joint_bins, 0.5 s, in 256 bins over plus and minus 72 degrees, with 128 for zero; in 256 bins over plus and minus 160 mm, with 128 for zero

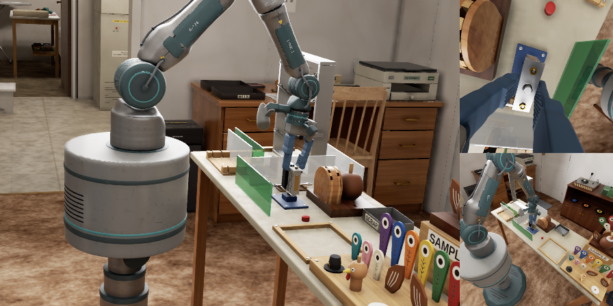R joints 20 36 114 0 36 -89, 470 -161 120, -10 4 -99, -93 35 11, 29. Torso joints 204. Base. Camera -861 -1468 658, 62 74 -26, 78 -63 7

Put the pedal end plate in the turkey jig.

128 127 128 128 129 128 75 128 128 128 128
